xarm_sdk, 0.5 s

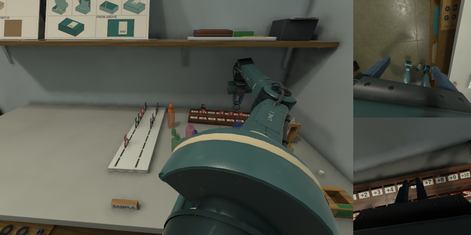R 62 -889 90, -1 -36 -93, -96 -27 11, 19. L 520 169 247, 0 0 -100, 0 -100 0, 110. Base. Head -67 29. Camera 65 -84 406, 34 -80 -49, -92 -39 0
right.set_servo_cartesian([62.4, -889.0, 89.5, 173.2, -20.2, -72.2])
right.set_gripper_position(149)
left.set_servo_cartesian([519.9, 169.1, 247.2, 180.0, -0.1, 0.1])
left.set_gripper_position(850)
base.move(0.0, 0.0, 0.0)
head.move(-66.8, 29.2)

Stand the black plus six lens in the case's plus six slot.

right.set_servo_cartesian([56.0, -892.2, 88.6, 172.8, -20.4, -73.0])
right.set_gripper_position(126)
left.set_servo_cartesian([520.0, 169.2, 247.1, 180.0, 0.0, 0.1])
base.move(0.0, -0.1, 0.0)
